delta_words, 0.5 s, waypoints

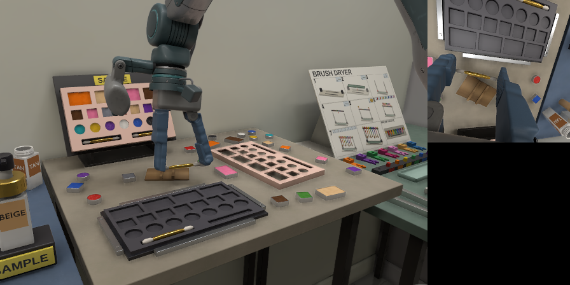R -87 238 601, -5 97 -24, -91 -14 -40, 76. Base. Camera 291, 1 31 95, 100 -2 0

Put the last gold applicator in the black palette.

R right 64 down 4 near 93 ccw 7 close 2
